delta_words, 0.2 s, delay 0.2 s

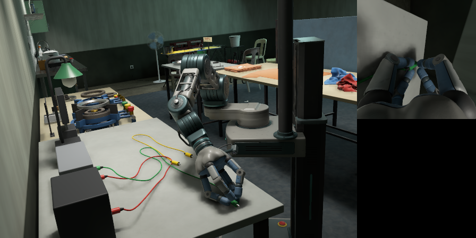R 106 478 795, 38 61 -69, -41 -56 -72, 16, tips 0 -20 156, 16 0 153, 0 15 154, -20 0 156. Base. Camera 502, -3 29 96, 100 10 0

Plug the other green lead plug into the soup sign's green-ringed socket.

R left 17 up 16 away 23 cw 1 close 5t500503499i500500500m500499500r505500498 B500500500
